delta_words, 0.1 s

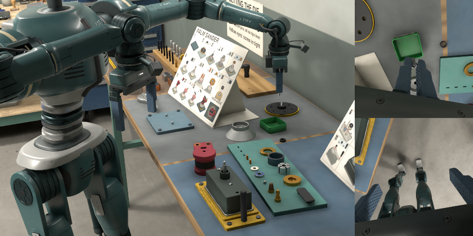R -126 505 1223, 0 100 0, -56 0 -83, 110. L 302 674 1809, 1 100 1, -11 1 -99, 9. Base. Camera 832, -2 39 92, 100 6 0

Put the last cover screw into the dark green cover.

R right 0 L left 15 near 53 ccw 6 close 9
